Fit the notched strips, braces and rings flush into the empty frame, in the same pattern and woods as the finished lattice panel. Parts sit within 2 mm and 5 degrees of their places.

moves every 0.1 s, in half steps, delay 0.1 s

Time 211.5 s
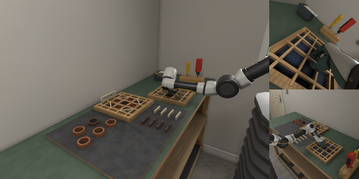C521 R562611512503599514546486588012t515534625i523562626m505560626r490540566l479539559e612569433

R505472496500498500500
R511462495500492500500m501500500
R522460491498484501500
R534464490496474501500
R544474487494466500500
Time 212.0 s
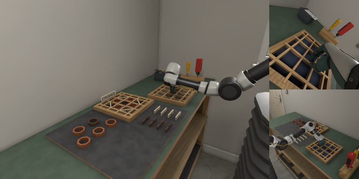C521 R565604511502599513539488591012t515533625i523560626m506560626r490540566l479539559e615572432

R548486486494464500500
R548492486494462500500
R548496486491462498500
R550498485491462498500
R550496485493462498500
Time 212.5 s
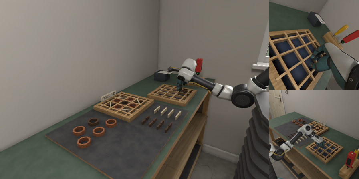C521 R578602508499600506506494600012t515533625i523560626m506560626r490540566l479539559e633582432

R546496486493464498500
R542494485493466498500
R534494488495472497500
R524494491498480499500
R513496494498488499500
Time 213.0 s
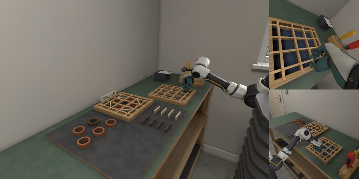C521 R589602505500600501476499597012t515533625i523560626m506560626r490540566l479539559e653585437

hold
R499496498500500500500
hold
hold
B499501503
B496502511
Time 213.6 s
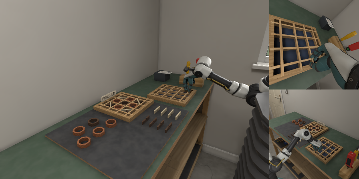C521 R590601505500600500473500596012t515533625i523560626m506560626r490540566l479539559e657585439

B492503523
B488505535
R503496495 B485507545
B481509555
B479510563
